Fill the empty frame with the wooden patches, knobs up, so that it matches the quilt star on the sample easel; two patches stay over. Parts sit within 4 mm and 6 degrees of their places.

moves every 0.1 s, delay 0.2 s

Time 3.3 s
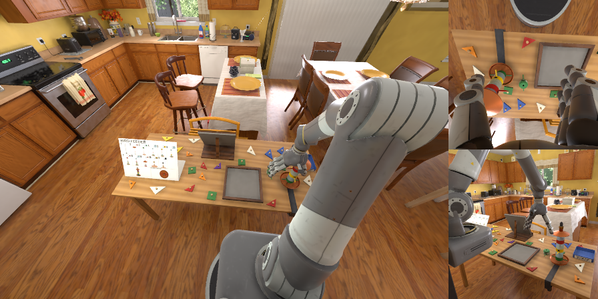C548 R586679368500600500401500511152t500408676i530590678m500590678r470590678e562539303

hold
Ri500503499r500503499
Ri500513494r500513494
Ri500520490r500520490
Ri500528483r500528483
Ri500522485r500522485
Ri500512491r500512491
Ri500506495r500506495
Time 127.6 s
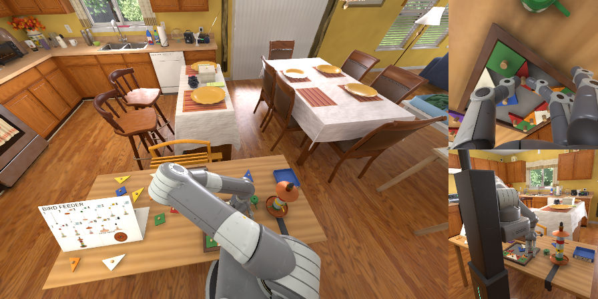C548 R519740335493600494564499423008t500483676i530600674m500515678r470607671e460603308

Rt500502499m500496499r500502498
Rt500499500m500499500r500501500
Rt500498500m500502500
Rt500497500m500503500r500502499
R500501500t500496500m500504500
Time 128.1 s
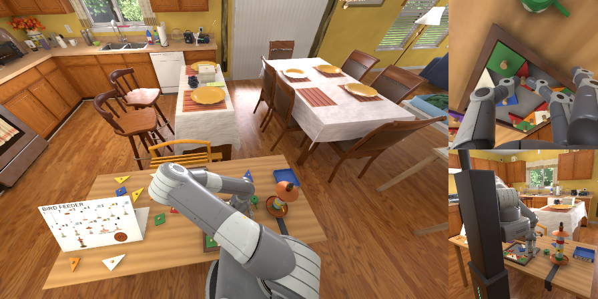C548 R519740335493600494564499423009t500483676i530600674m500515679r470605672e460603308

Rm500504500r500499501
Rt500496500r500499500
hold
R500498500t500494500i500510494m500503499r500508494
R500493500i500517490r500512492
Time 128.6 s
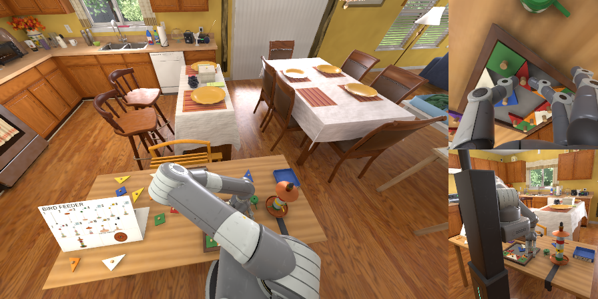C548 R519740335493600494564500423018t500479675i530600674m500520679r470604673e459603308

R500488500t500498501i500519488m500501500r500520486
R501483500i500514490r500515489
R501483500t500501500i500508493r500507494
R500486500i500505496r500505495
R500491500i500503497r500505495e499494495
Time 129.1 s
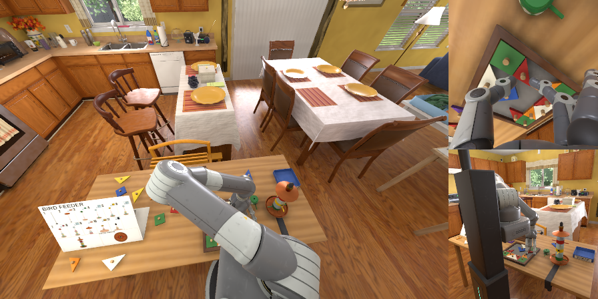C548 R519734335493600494564500423024t500475676i530620661m500522678r470619662e460598307

Rr500505496
Ri500501499
R500500500
hold
hold
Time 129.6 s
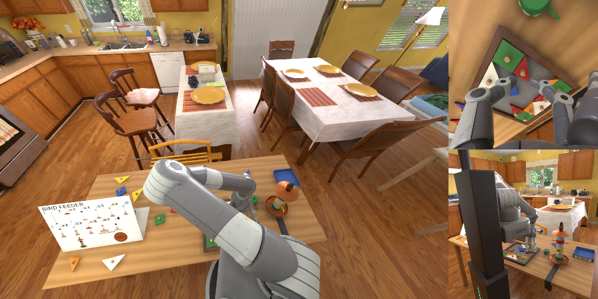C548 R519731335493600494564499423023t500476676i530624657m500522678r470625657e460594305

hold
R499500500
hold
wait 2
B499500503
B494500510
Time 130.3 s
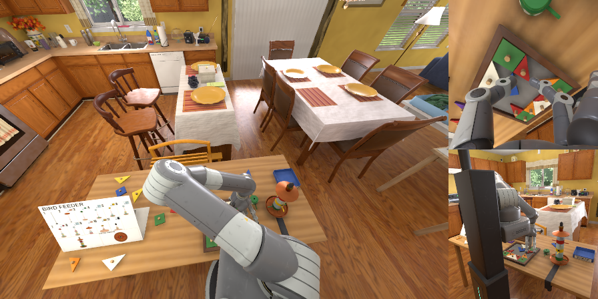C548 R519731335493600494564499423023t500476676i530625657m500522678r470625657e460594305

B488500518
B482500525
B476499533
B470499540
B465499546
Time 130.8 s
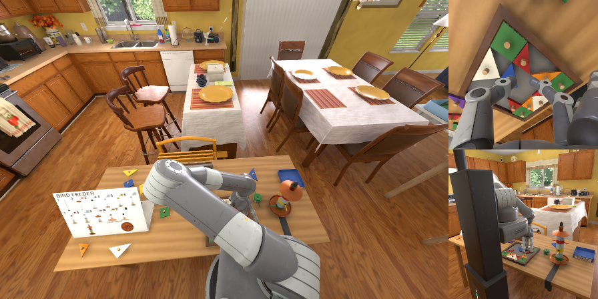C548 R519731334493600494564499423023t500476676i530625657m500522678r470625657e460594305

B462499554
R500500500 B458498562
B455498568
R499499499 B452498572
R500499499 B451498575
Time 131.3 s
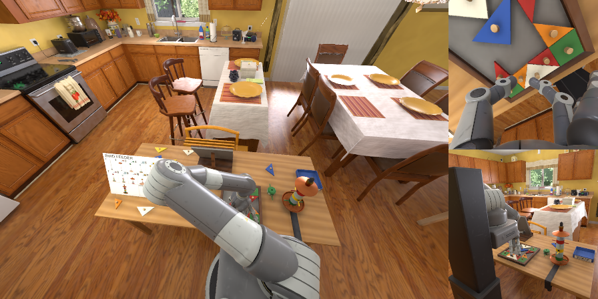C548 R519731334493600494564499423023t500476676i530625657m500522678r470625657e460594304

B450497578
B451497578
B452497576
B454497573
B456497570
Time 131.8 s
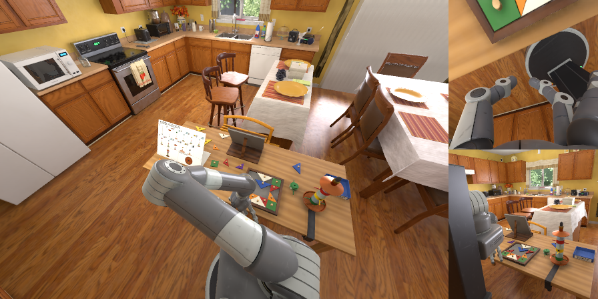C548 R519731335493600494564499423023t500476676i530625657m500522678r470625657e460594305

B459498564
B464498557
B468498551
B473499542
R501500500 B479499532
